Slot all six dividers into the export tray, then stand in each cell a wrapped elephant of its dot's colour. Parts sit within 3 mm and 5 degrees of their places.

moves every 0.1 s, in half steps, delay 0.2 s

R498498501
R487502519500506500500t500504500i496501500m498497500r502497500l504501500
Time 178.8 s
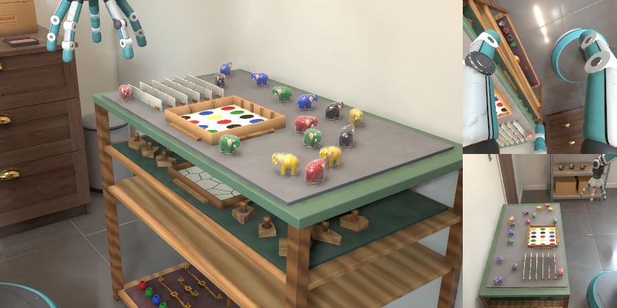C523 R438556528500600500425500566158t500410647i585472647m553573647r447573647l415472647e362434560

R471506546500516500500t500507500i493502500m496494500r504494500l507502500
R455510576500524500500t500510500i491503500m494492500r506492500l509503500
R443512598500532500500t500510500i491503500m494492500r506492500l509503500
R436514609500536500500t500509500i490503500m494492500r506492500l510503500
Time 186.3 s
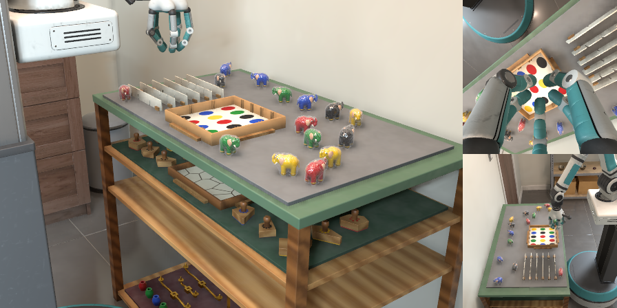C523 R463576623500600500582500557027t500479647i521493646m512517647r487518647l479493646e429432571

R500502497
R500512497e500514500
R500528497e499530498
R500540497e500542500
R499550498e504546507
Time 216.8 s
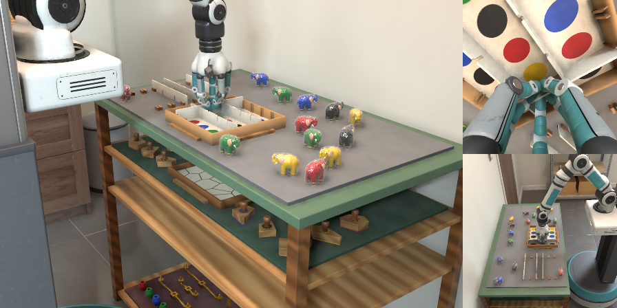C523 R489618630501600503443498582010t500490645i511497647m508512647r493512647l490497648e450470586

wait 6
Rt500501499i497504498r502495497
Rt500497499i502502499m500498498r500497498l497504499
Rt500489500i509500500m503502499r497502499l489501500
Rt500486501i513498501m505505500r495505500l484500501
Ri512498501r495505500l486499500
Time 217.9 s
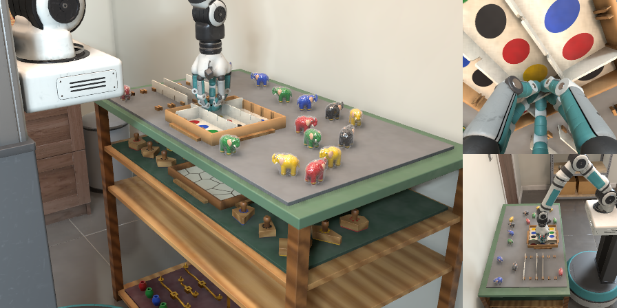C523 R489619629501600503443498582010t500490645i511497647m507513647r493512647l490498647e451471586

Rt500495501i510497501m504503501r495504500l487497501
R499494498i510496502r498501500l489496502
R499466498t500501500m501500500l490495503
R494442505500508500500t500501500i507496502
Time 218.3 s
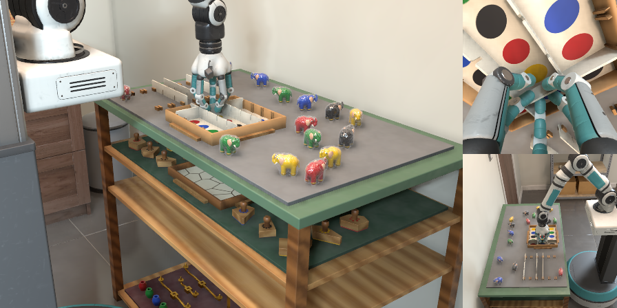C523 R489619629501600503443498582028t500476646i517496645m512517646r488517646l483497644e450471586

R472448532500534503500i500499501l499499501
R451470562500560503500i497501500l503501500
R441488578500574503500t500501501i496502500l504502500
R440498580500578503500
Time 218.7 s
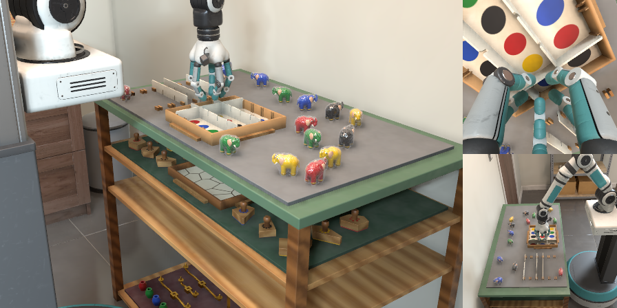C523 R487610633501600503453498588028t500477646i525492647m513517647r487517646l474492647e445466583

R438500578500578503500l502500499
R440498577500578503500l502500500
R440496577500578503500t500501500i499500500
R440496580500578503500l501500500
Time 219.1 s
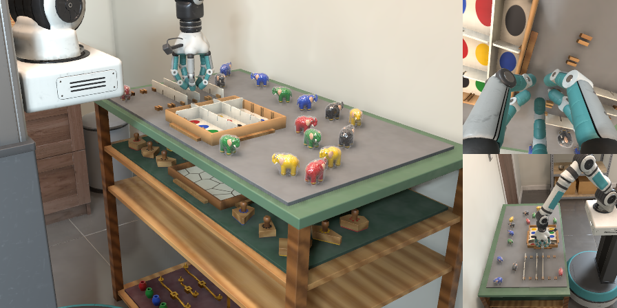C523 R474609651501600501508499600028t500478647i522494647m513517646r487517646l478494647e439469592

R440498580501578502500
R444504573501572502500
R458518553501554502500
R475530532500534500500
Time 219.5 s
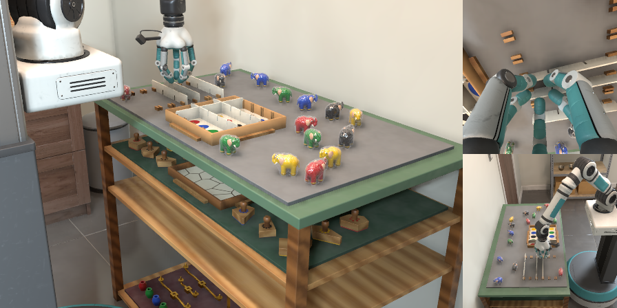C523 R462608666500600500556500583027t500478647i521494647m513517646r487517646l479494647e433474601

R489522512500516500500
hold
hold
hold
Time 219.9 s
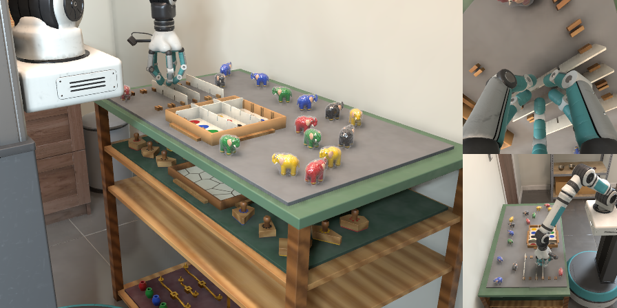C523 R454613677500600499582500557027t500479647i521494647m513517646r487517646l479494647e431479607

R499510498
R499522498
R500526497
R500520497
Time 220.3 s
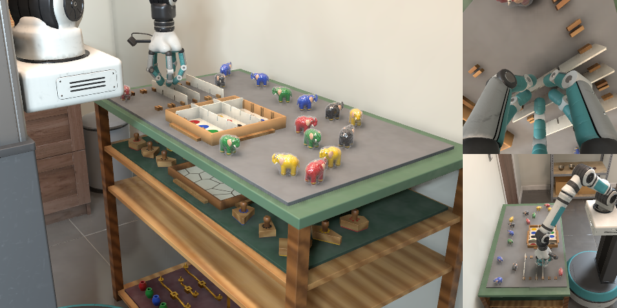C523 R454614677500600500582500557027t500479647i521494647m513517646r487517646l479494647e432480608

R500514497
R500506497
hold
R499498498
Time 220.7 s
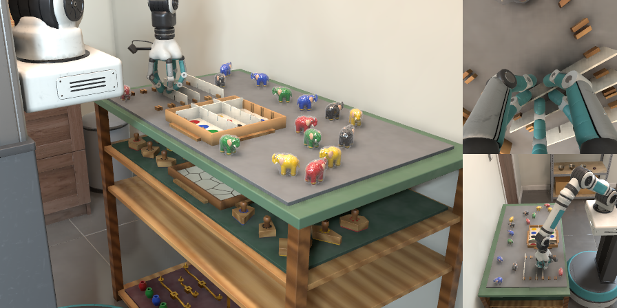C523 R454619677500600500582500557027t500479647i521494647m513517646r487517646l479494647e432483610

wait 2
Rt500502500i497500500m499499500r501499500l502500500
Rt500505500i494501500m497496500r503496500l505501500
Rt500505500
Rt500505500i494502499m497496500r503496500l505502500
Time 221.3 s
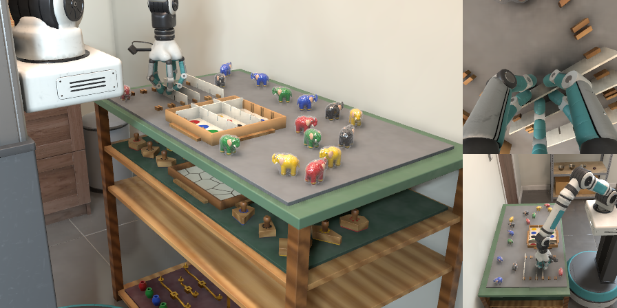C523 R454620677500600500582500557026t500479647i520494647m513517646r487517646l480494647e432483610

Rt500505500i494502499m497496500r503496500l505502500
Rt500505500i495502500m497496500r503496500l505502500
Rt500505500i495502500m499500500r503496500l506502500
Rt500506499i494502499m500500499r500500499l506502499
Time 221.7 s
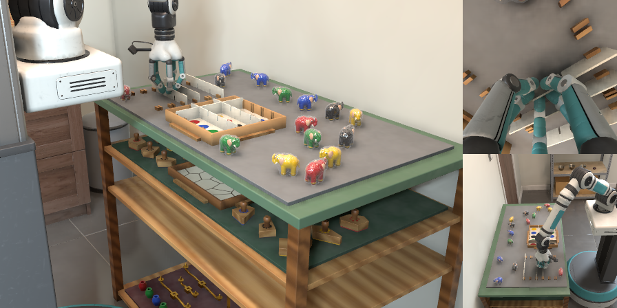C523 R454620677500600500582500557015t500485647i514495647m510513647r490513647l485495647e432483610

Rt500506499i493503500m500500499r500500499l507503499
Rt500506499i492503501l509503501
R500498497t500504499i492502500m499498499r501498499
Rt500505497i492502494m496494497r504494497l508502494
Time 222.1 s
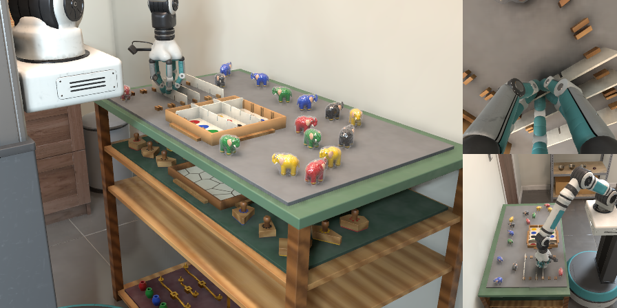C523 R454620677500600500582500557012t500490647i511497648m510514647r491513647l488496648e432483610

R500494497l507502492
R500472497
R500448497t500504497
R505438490501494502500i493502495
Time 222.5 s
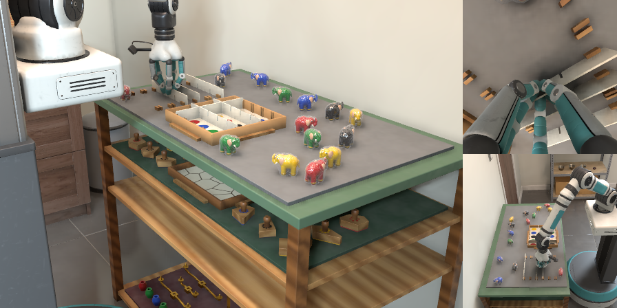C523 R454619677500600500582500557011t500491648i509498649m509513647r492513647l490497650e432483610

R514440477500484500500l506502496
R531460454500466500500t500503498i494502496
R547484432500448500500
R556496421502440499500
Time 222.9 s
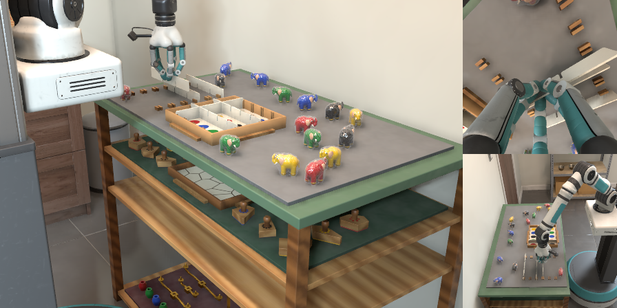C523 R455608675500600500579500562010t500491647i510498648m508513647r492512647l490497648e431476604

R556498421500440497500i494503496
R555498420499440498500
R555498420499438498500t500503498l505503496
R556498421500438497500i495503496
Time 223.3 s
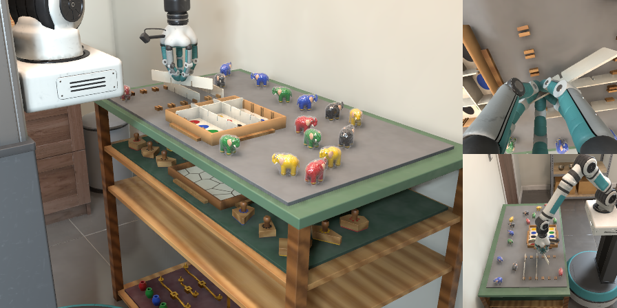C523 R467606660500600501546499589010t500490646i510497648m508513647r492512647l490497648e436470595

R555498423500438497500
R555498423499438498500i495503497l505503497
R555498420499440498500
R555498420500440497500
